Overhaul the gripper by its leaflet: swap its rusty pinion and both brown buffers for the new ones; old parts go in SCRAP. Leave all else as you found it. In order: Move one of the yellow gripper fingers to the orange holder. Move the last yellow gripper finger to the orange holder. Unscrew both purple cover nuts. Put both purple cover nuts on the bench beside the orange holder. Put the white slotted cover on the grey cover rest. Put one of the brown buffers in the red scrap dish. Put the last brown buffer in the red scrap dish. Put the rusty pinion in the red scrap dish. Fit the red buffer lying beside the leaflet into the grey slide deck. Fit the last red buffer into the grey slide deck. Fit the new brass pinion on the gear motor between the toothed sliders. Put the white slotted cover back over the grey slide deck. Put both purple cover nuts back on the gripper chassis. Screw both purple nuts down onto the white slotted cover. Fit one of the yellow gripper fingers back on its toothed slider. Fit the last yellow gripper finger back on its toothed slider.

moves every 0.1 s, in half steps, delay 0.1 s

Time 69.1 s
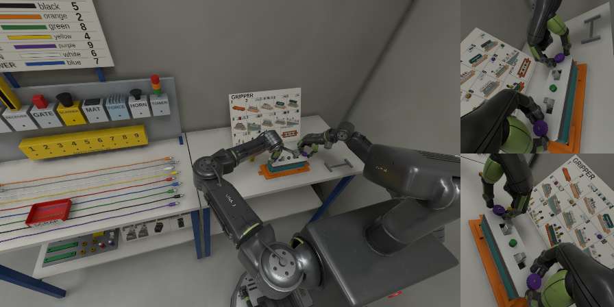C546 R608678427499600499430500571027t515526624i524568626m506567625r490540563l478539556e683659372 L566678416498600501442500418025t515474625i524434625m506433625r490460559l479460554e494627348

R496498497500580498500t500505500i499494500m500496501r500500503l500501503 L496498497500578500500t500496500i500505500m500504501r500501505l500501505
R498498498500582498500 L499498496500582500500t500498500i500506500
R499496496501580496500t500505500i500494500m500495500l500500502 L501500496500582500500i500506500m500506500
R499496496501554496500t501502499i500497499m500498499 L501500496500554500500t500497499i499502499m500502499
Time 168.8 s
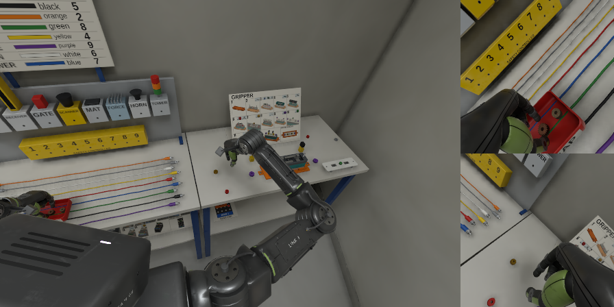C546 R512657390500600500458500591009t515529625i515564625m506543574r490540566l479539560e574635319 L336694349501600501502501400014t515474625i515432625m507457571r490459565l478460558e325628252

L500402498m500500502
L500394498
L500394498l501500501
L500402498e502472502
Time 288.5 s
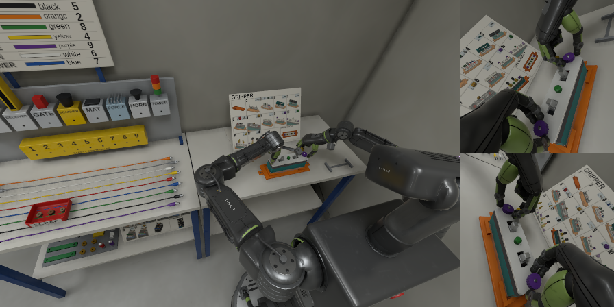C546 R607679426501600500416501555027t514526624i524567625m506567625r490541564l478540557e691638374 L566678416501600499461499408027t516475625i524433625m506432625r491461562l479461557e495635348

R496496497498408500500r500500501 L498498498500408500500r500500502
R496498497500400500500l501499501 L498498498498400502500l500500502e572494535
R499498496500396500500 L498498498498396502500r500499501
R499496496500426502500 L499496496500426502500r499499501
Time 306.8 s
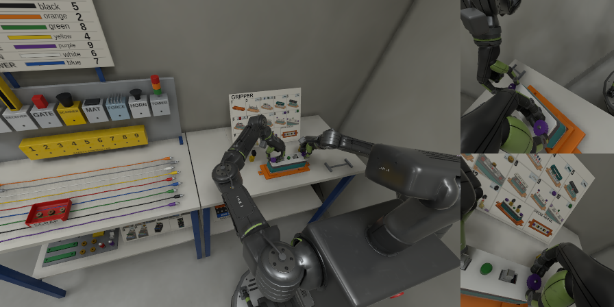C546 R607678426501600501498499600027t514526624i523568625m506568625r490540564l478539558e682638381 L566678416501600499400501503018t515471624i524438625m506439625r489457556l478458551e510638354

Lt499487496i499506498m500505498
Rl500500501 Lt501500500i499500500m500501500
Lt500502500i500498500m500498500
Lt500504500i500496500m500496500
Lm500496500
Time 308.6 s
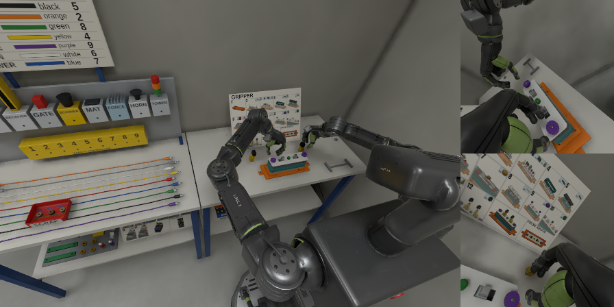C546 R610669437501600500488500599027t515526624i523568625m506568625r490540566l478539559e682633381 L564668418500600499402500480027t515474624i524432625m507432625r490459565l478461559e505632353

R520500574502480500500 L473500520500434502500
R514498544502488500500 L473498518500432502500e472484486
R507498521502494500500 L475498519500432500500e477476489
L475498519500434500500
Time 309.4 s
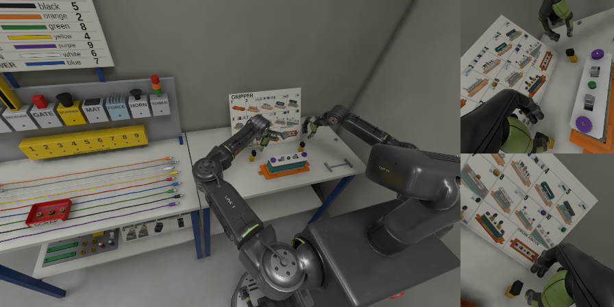C546 R615669454501600501473500596027t515526624i523568625m506568625r490540566l478539559e680633382 L552669428500600498464498407027t515474624i523432625m507432625r490460566l478461559e495626348

L475500519500434502500
L475498519500438502500e530486517
L480498513500450502500e528486514
L487498508500468500500
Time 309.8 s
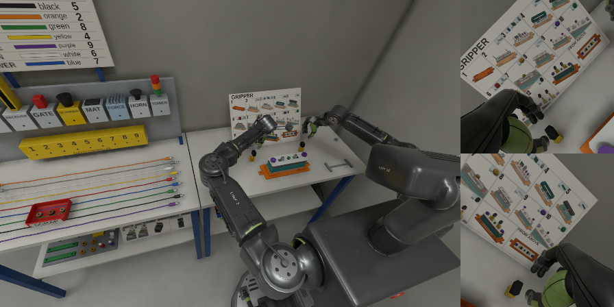C546 R615669454501600501473500596027t515526624i523568625m506568625r490540566l478539559e680633382 L547669433501600498512498401027t515474624i523432625m507432625r490460566l478461559e499623351

L493500503500482500500
hold
L499498496
hold
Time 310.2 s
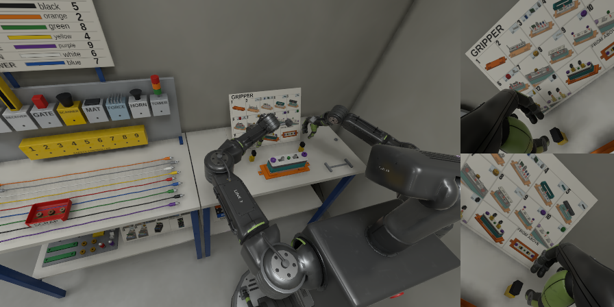C546 R615669454501600501473500596027t515526624i523568625m506568625r490540566l478539559e680633382 L545669434501600498528498404027t515474624i523432625m507432625r490460566l478461559e502622352

hold
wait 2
L499500496
hold
hold
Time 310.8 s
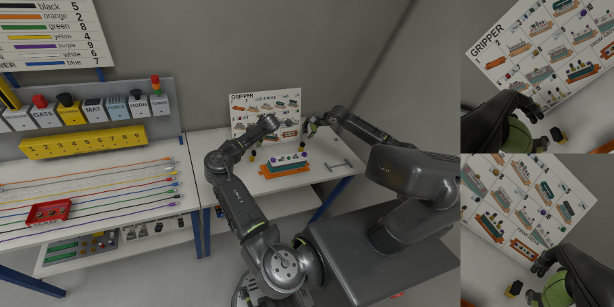C546 R615669454501600501473500596027t515526624i523568625m506568625r490540566l478539559e680633382 L545670434501600498528498404027t515474624i523432625m507432625r490460566l478461559e502623352

hold
Lt500501500i500498500m500501500
Lt500509501i499489502m499508496
Lt500522502i496475502m498521478
Lt500532500i494468499m499523461
Lt500529497i493474496m498513460
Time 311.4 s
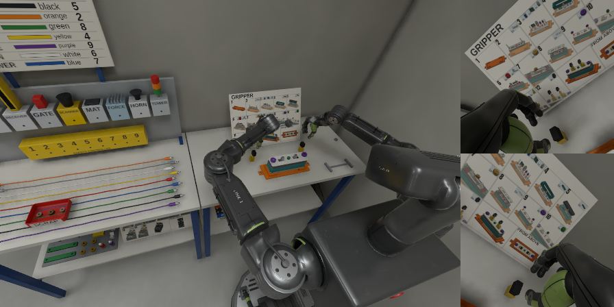C546 R615669454501600501473500596027t515526624i523568625m506568625r490540566l478539559e680633382 L545670434501600498528498404036t515483626i522420628m507442618r490460566l478461559e502623352

Lm501504472
Li498494498m501501491
Li499499499m501501495
hold
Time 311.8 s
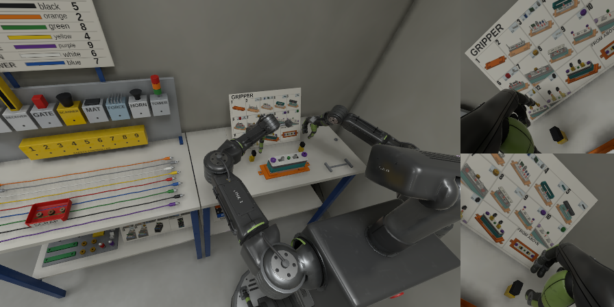C546 R615669454501600501473500596027t515526624i523568625m506568625r490540566l478539559e680633382 L545670434501600498528498404070t515511623i516395624m506456577r490460566l478461559e502623352

Ri500501500
Rt500494501i499508502m499494497 Li500499500
Rt500482502i497519502m499483483
Rt501474501i497531500m499478466
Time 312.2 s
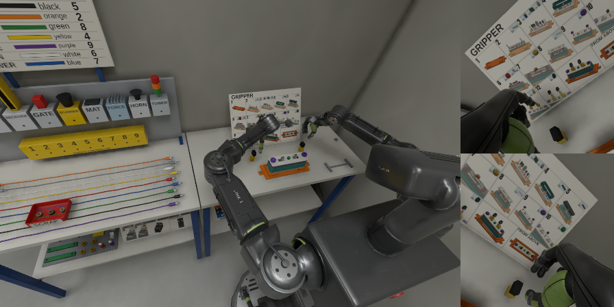C546 R615669454501600501473500596028t515525625i523570626m506567624r490540566l478539559e680633382 L545670434501600498528498404071t515512623i515394623m506457575r490460566l478461559e502623352

Rt501472499i495528498m500482460
Rt501481498i495516497m501494471
Rt500487497i495508497m501498486
Rm501499494
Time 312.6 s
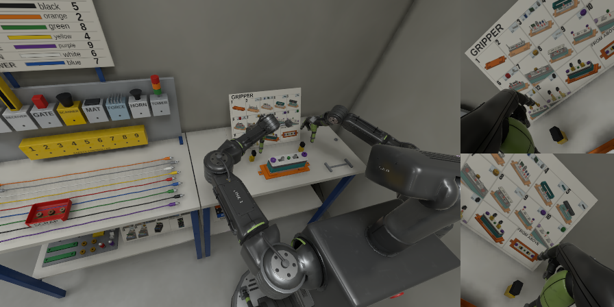C546 R615669454501600501473500596064t515494625i518602625m506543582r490540566l478539559e680633382 L545670434501600498528498404071t515512623i515394624m506457575r490460566l478461559e502623352

Rm500500495
Rt500505501i500496501 Lt501494501i500503501
R498498498t500516501i500488501 Lt501483502i500511502
R498500498i500488501 L498500498t500483501
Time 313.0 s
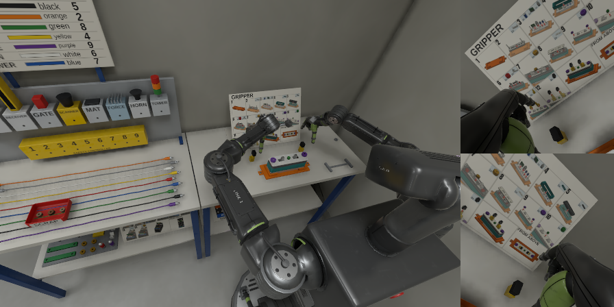C546 R615669454501600501473500596069t515489623i515602625m506544575r490540566l478539559e680633382 L545670434501600498528498404070t515511623i515395624m506457575r490460566l478461559e502623352

R498504498t500512500 L498504498t500486500i500514500
R498508498t500511500i500492499 L498510498t500488500i500511500
R498510498t500513500i500491499 L500510498t500484500i500511500
R499510496t500512500i500490500 L500510498t500491500i500512500
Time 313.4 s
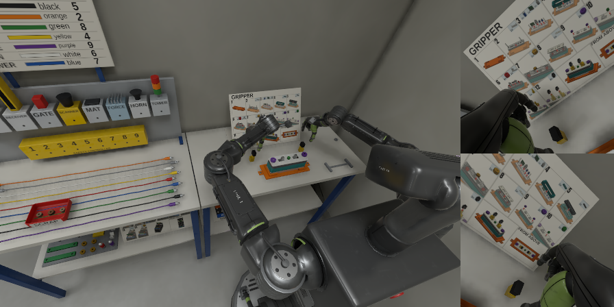C546 R615671454501600501473500596045t515507624i515589626m506544574r490540566l478539559e680634382 L545671434501600498528498404042t515491624i515412625m506457575r490460566l478461559e502623352

R499510496t500510500i500488500 L499512496502500500500t500495500i500511500
R500510498t500501500i500496500 L499512496t500498500i500510500
R500510498i500498500 L499512496
R498512498t500498500i500499500e498498502 L498510498t500498500
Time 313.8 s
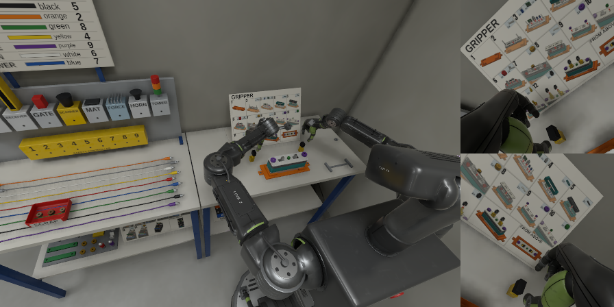C546 R615674454500600501473500596026t515519625i515576626m506544574r490540566l478539559e680635382 L545674434501600499528499404026t515482624i516425626m506457575r490460566l478461559e502625352

R498512498t500504499i500494499 L498510498i500504499m500500499
R500508498500500500500t500502500i500497500 L498510498i499500500
R501510496t500503500i500497500 L498512498502500500500t500499500
R498510498 L500510498
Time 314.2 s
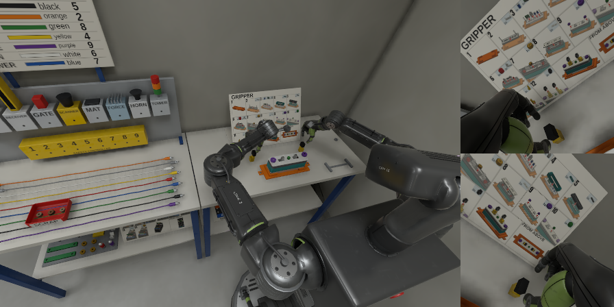C546 R615677454500600500473500596024t515520624i515573625m506544574r490540566l478539559e680635382 L545677434501600499528499404022t515480624i516429625m506457574r490460566l478461559e502626352

R498506498t500503500i500497500 L499506496m500500501
R498502498t500501500i499500500 L499502496
L498500498
Ri500501500
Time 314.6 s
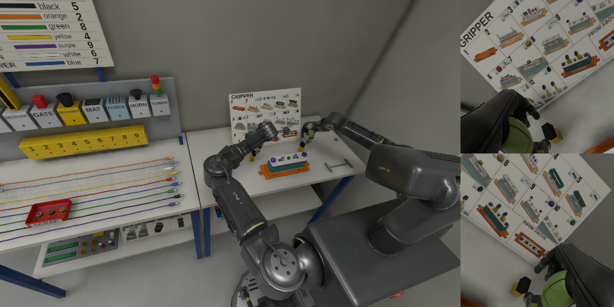C546 R615678454500600500473500596021t516521624i515572625m506544574r490540566l478539559e680636382 L545679434500600499528499404022t515479624i515427626m506457574r490460566l478461559e502628352

hold
hold
L498508498t500498500i500501500
L499518496502498500500
L499528496t500499500
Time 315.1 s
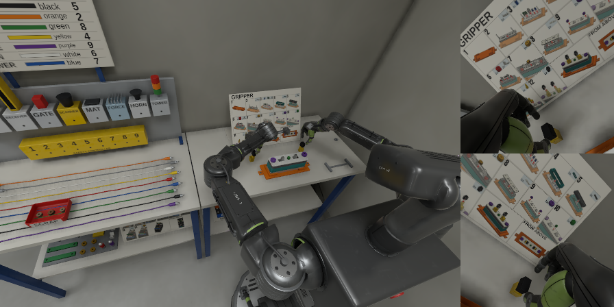C546 R615679454500600500473500596022t515521624i515572625m506544574r490540566l478539559e680636382 L545680434500600499528499404022t515479624i515427626m506457575r490460566l478461559e502628352

L500532498
L500526498
L498516498e502502500
L496508497
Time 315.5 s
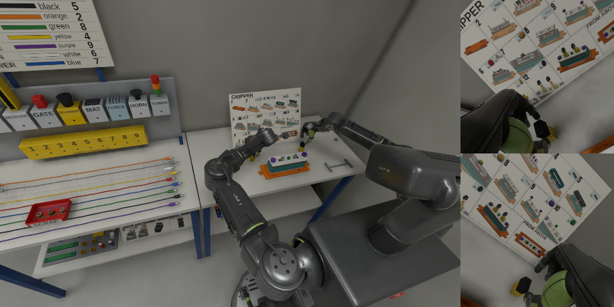C546 R615679454501600500473500596022t515521624i515572625m506544574r490540566l478539559e680636382 L545686434500600500529500404020t515478624i515428626m506457575r490460566l478461559e502632352

L498500498
hold
Lt500495500i500506500
hold
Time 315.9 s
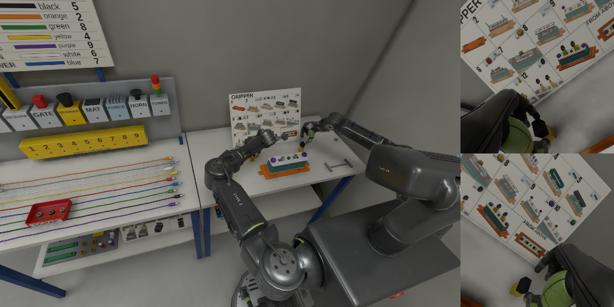C546 R615678454500600500473500596022t515521624i515572625m506544574r490540566l478539559e680636382 L545688434500600500529500404020t515478624i515428626m506457575r490460566l478461559e502631352

Li500507500
Lt499496500i500507500
Lt500496500i501507500
Lt499500500i500503499
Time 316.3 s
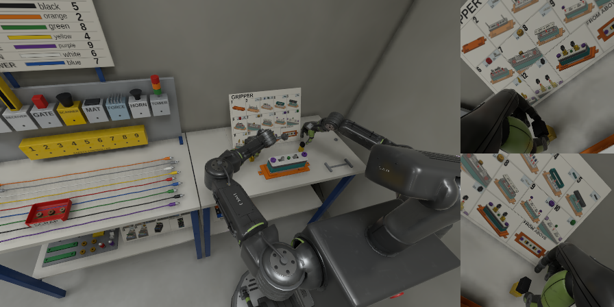C546 R615678454500600500473500596022t515521624i515572625m506544574r490540566l478539559e680636382 L545688434500600500529500404012t515473625i515435626m506457575r490460566l478461559e502631352

Lt501495499i501506498m500500499
Lt501491497i501510496m500500497r500500497l501500498
Lt502487496i502512496
Lm500500497l501499497
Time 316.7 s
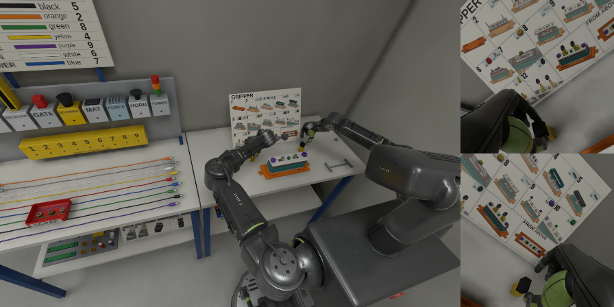C546 R615679454500600500473500596022t515521624i515572625m506544574r490540566l478539559e680636382 L545688434500600500529500404011t515473624i515437625m506457573r490460564l479461558e502631352

Lt501487497i502511497m500500497r500500497
Lt501488497m500500497l501500498
Lm500500497r500500497l500500498
hold
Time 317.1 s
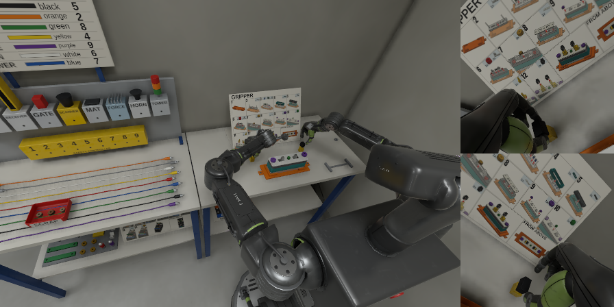C546 R615679454500600500473500596022t515521624i515572625m506544574r490540566l478539559e680636382 L545688434500600500529500404010t516472624i516437625m506456569r490460561l479460555e502631352

Lm500500497r500499497l500500498
hold
Lm500500497r500499497l500499498
hold
Lm500500497r500499498l500499498
R503494492500498500500 L498492498
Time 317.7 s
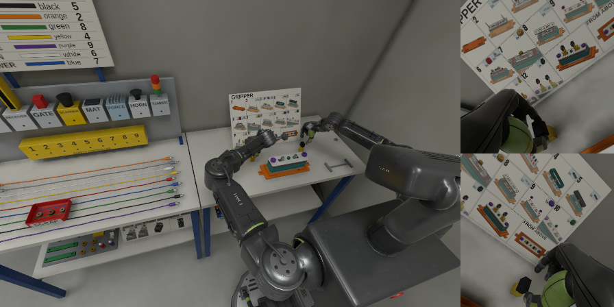C546 R615679454500600500473500596022t515521624i515572625m506544574r490540566l478539559e680636382 L545688434500600500529500404010t516472624i516437625m506456565r490459557l478459552e502631352

R510486485 L498482498
R526472474500494500500 L499462496m500499499r500498499
R543456458500490500500 L501440496
R556444446500488500500 L500422498
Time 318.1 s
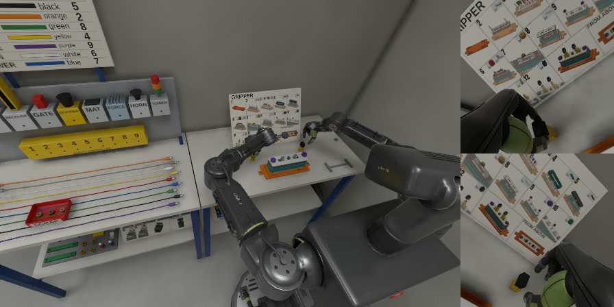C546 R617676452501600500471500596022t515521624i515572625m506544574r490540566l478539559e684635380 L545684434500600500529500404010t516472624i516437625m507456563r490458556l478459551e502630352

R562438438500488500500 L500416498
R562438438498486500500 L503418494e504456501
R559440442498486500500 L509424491
R547450452498490500500 L527440482
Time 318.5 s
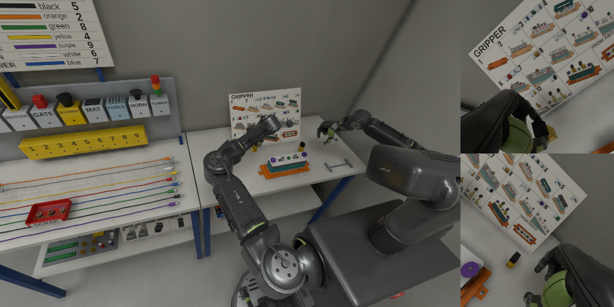C546 R631664440501600501462500593022t515521624i515573625m506544574r490540566l478539559e698630369 L546667434500600500529500404011t516472624i516437625m507455562r490457556l478459551e502621352

R531466468500492500500 L551462469
R515482482 L569480458
R505492493 L582492451500502500500
R500496498498500500500 L582498451
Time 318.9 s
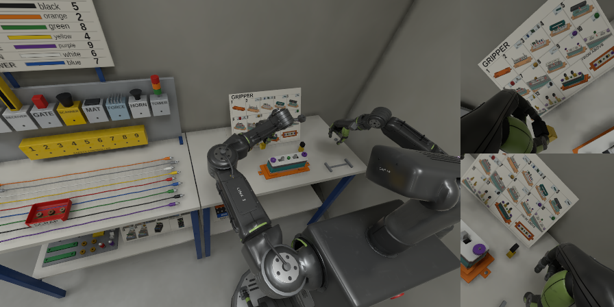C546 R639657432501600501457499590022t515521624i515573625m506544574r490540566l478539559e705628362 L556658428500600500529500404011t516472624i516437625m507455562r490457556l478459551e505616353

L575500454e540488514
L558500464e535488511
L534502477e521500507
L512502488
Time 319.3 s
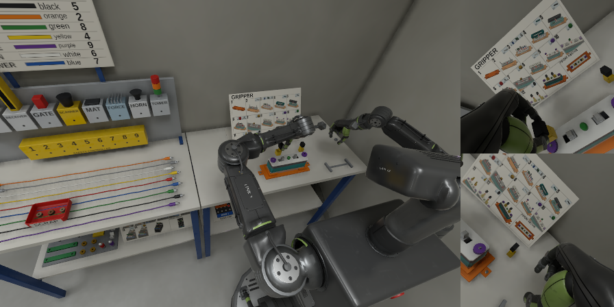C546 R639656433501600500457500590022t515521624i515573625m506544574r490540566l478539559e705627362 L572658419500600500528500404011t516472624i516437625m507455562r490457556l478459551e513614356

L503500494
hold
hold
L506500499
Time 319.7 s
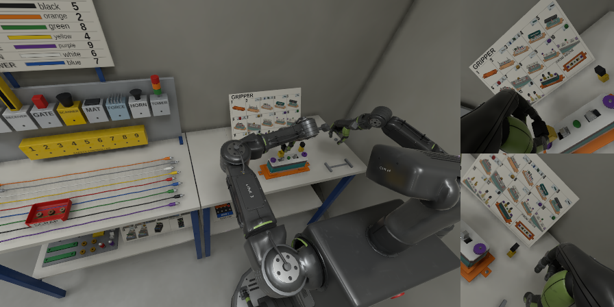C546 R639657433501600500457500590022t515521624i515573625m506544574r490540566l478539559e705627362 L574659418500600500528500404011t516472624i516437625m507455562r490457556l478459551e514615356

L514502502500500502500
L521506505499500504500
L525508508
L518508505500500502500
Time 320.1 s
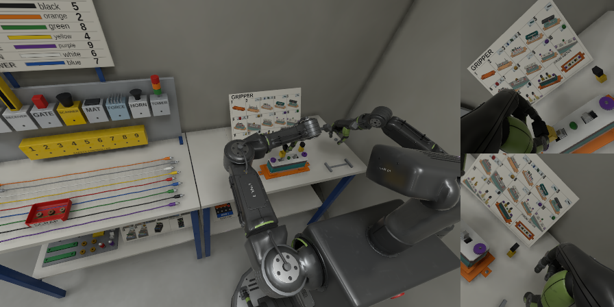C546 R639657433501600500457500590022t515521624i515573625m506544574r490540566l478539559e705627362 L577660419499600500528500404011t516472624i516437625m507455562r490457556l478459551e518615358

L506506499
L500502498
hold
hold
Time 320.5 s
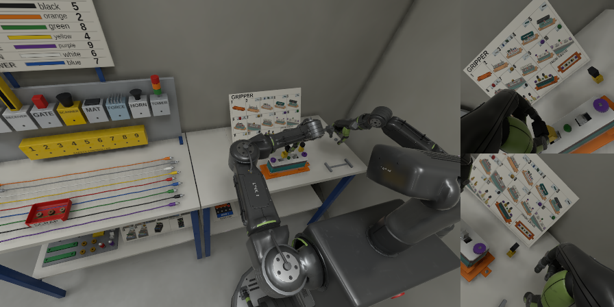C546 R639657433501600500457500590022t515521624i515573625m506544574r490540566l478539559e705627362 L580662420498600499528500404011t516472624i516437625m507455562r490457556l478459551e521616358

hold
L499500496
L499502496
L498504498
hold
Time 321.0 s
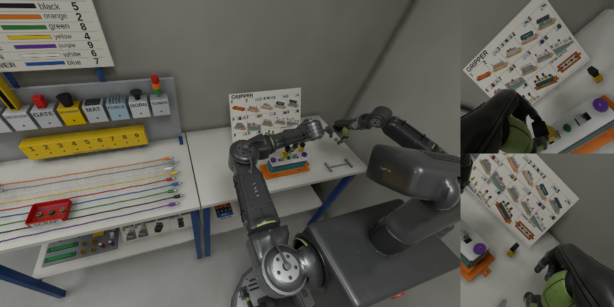C546 R639657433501600500457500590022t515521624i515573625m506544574r490540566l478539559e705627362 L580662420498600499528500404011t516472624i516437625m507455562r490457556l478459551e521617358

L498500498
L500500498
L501500496
L499498496t502488497i501511497l500499500
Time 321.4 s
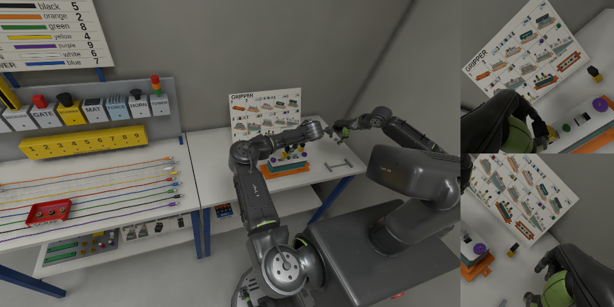C546 R639657433501600500457500590022t515521624i515573625m506544574r490540566l478539559e705627362 L580663420498600499528500404011t516472624i516437625m507455562r490457556l478459551e521617359

L497498495
L496500497
L498502498
L498504498
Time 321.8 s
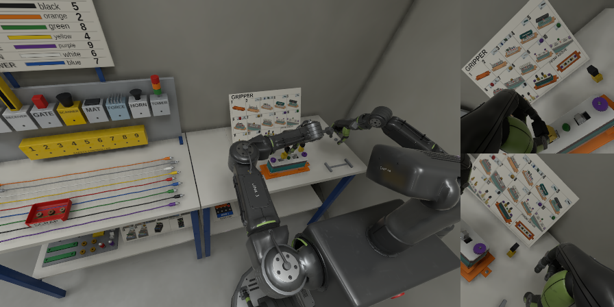C546 R639657433501600500457500590022t515521624i515573625m506544574r490540566l478539559e705627362 L580664420498600500528500404011t516472624i515437626m507455562r490457555l478458551e520617358

L500506498
L500508498
L498508498
L498508498
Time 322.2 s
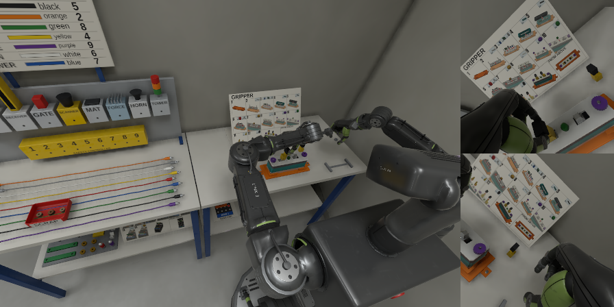C546 R639657433501600500457500590022t515521624i515573625m506544574r490540566l478539559e705627362 L580665420498600499528500404011t516472624i515437626m507455562r490457555l478458551e521618359

L499508496
L499508496
L498506498
hold
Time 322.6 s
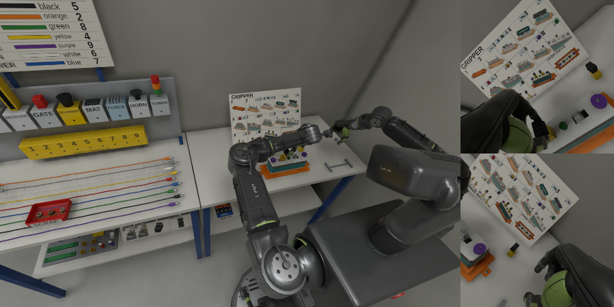C546 R639657433501600500457500590022t515521624i515573625m506544574r490540566l478539559e705627362 L580668420498600500528500404011t516472624i515437626m507455562r490457555l478458551e520620359

hold
R491504505500502500500 L499498496
R480514515500504500500 L497498495
R461532531500508500500 L490498497
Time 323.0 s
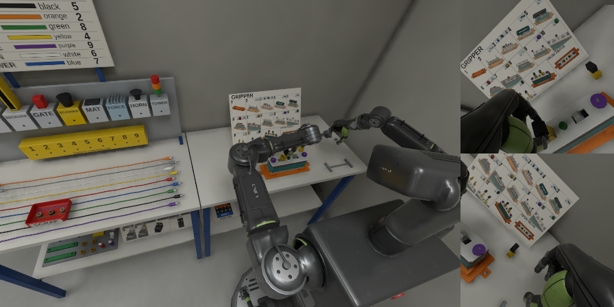C546 R638657433501600500457500590022t515521624i515573625m506544574r490540566l478539559e704628363 L580668420498600500528500404011t516472624i515437626m507455562r490457555l478458551e520620359

R447546545502510500500 L488498496
R438554552502512500500e444516552 L491498495
R433556555500514498500 L493498495t500491498i502509498
R436552553502514498500 Lt499497499i500503499
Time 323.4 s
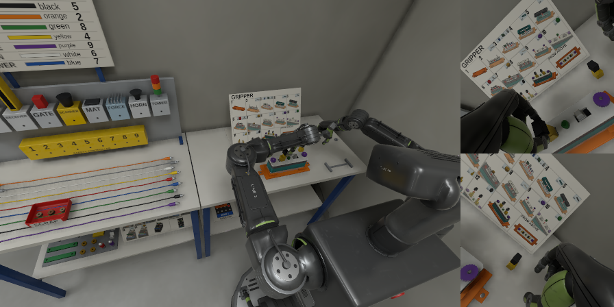C546 R626668444501600500465501594022t515521624i515573625m506544574r490540566l478539559e695631372 L578668419498600500528500404010t517472624i515437626m507455562r490457555l478458551e519620358

R442550548502512500500 Lt500501500i500499500
R459534534502508500500 Lt499504500i499497500
R475520521502506500500 Lt500505500i500495500
R489506508 L498492498t499506500i500493499m500501505r500502504l501502503
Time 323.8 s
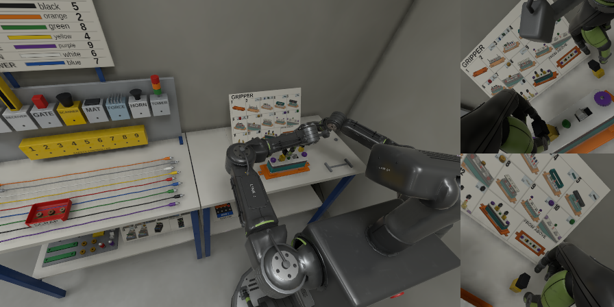C546 R615678454501600499472501596022t515521624i515573625m506544574r490540566l478539559e682635381 L578668419498600499528500404014t517474624i515434626m507455562r490457555l478458551e519620358

R496500499 L500484498t499502500i500495499m500501506l501503504
L498468498i500498500m500500506r500502507l500501504e502476498
L493456495m500500506r500500504l500501502e500472498
L473452490m500500506r500500503l500500502
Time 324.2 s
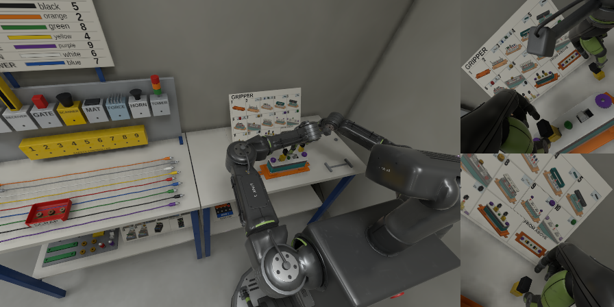C546 R615679454500600500473500596022t515521624i515573625m506544574r490540566l478539559e680636382 L578663419498600500528500404020t516477624i515429625m507456569r490459561l478460555e519617358

L452460483m500500502r500500502
L427474475500500498500m500500502l501500502
L408490468r500500502
L398498465r500500502l500500502e409502456
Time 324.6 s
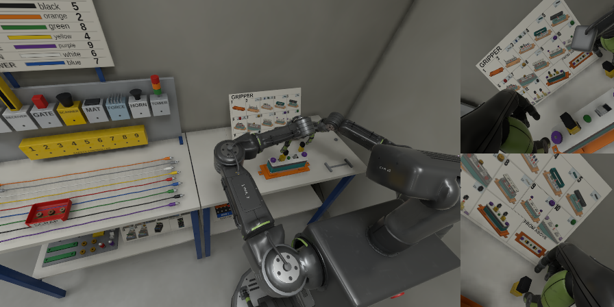C546 R615679454500600500473500596022t515521624i515573625m506544574r490540566l478539559e680636382 L566657415498600500528500404019t516477624i515429626m507457573r490459564l479460557e509614355

L398500465498500498500l500500502e411502449
L400500465r500501501e415504443
L402500465
L406500466500500498500
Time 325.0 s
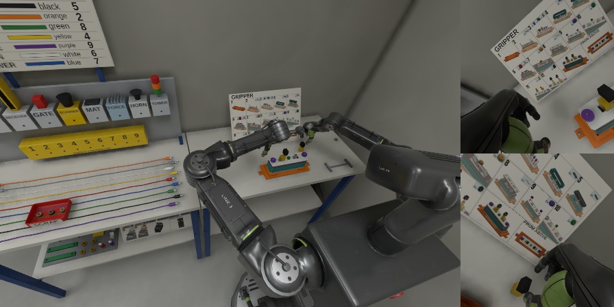C546 R615679454500600500473500596022t515521624i515573625m506544574r490540566l478539559e680636382 L544657408500600500528500404019t516477624i515429626m507457574r490460566l478461559e489615343

L414500469
L437500477
L464498487
L487498494
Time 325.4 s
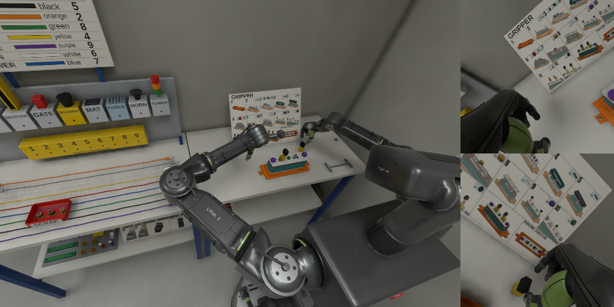C546 R614679454501600500473500596022t515521624i515573625m506544574r490540566l478539559e680636382 L528657402501600500528500404019t516477624i515429626m507457574r490460566l479460559e476617331

hold
L500498498
hold
R498498498t500501500i500499500
R498508498t500506499i500494499m500500499r500500499l501500499
